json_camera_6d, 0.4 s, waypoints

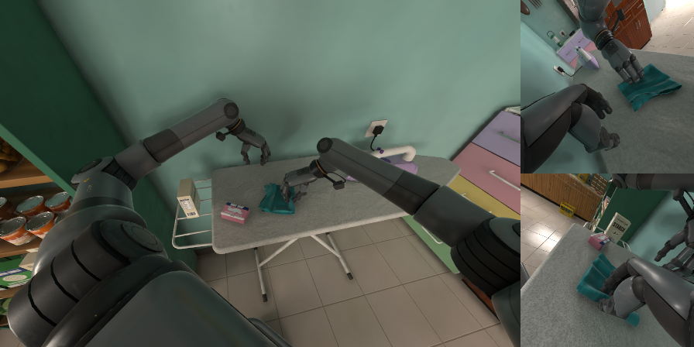R 113 91 635, -10 77 63, -99 -15 3, 9, tips 17 33 124, 25 59 125, 6 57 125, -13 54 121. L -19 -49 677, 0 73 69, -100 0 0, 40, tips 17 -19 124, 26 -75 125, 6 -75 125, -15 -75 121. Camera 1402, 0 -73 -69
{"right": {"position": [0.113, 0.091, 0.635], "rotation": [-0.120, 0.620, -0.775, -0.988, -0.150, 0.032], "gripper": 0.009, "thumb": [0.017, 0.033, 0.124], "index": [0.025, 0.059, 0.125], "middle": [0.006, 0.057, 0.125], "ring": [-0.013, 0.054, 0.121]}, "left": {"position": [-0.019, -0.049, 0.677], "rotation": [0.003, 0.687, -0.726, -1.000, 0.001, -0.003], "gripper": 0.040, "thumb": [0.017, -0.019, 0.124], "index": [0.026, -0.075, 0.125], "middle": [0.006, -0.075, 0.125], "ring": [-0.015, -0.075, 0.121]}}

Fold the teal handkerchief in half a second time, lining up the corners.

{"right": {"position": [0.108, 0.089, 0.634], "rotation": [-0.133, 0.616, -0.777, -0.989, -0.032, 0.144], "gripper": 0.000, "thumb": [0.017, 0.041, 0.124], "index": [0.024, 0.051, 0.125], "middle": [0.006, 0.049, 0.125], "ring": [-0.012, 0.047, 0.121]}, "left": {"position": [-0.019, -0.050, 0.677], "rotation": [0.003, 0.687, -0.727, -1.000, 0.001, -0.003], "gripper": 0.040, "thumb": [0.017, -0.019, 0.124], "index": [0.026, -0.075, 0.125], "middle": [0.006, -0.075, 0.125], "ring": [-0.015, -0.075, 0.121]}}
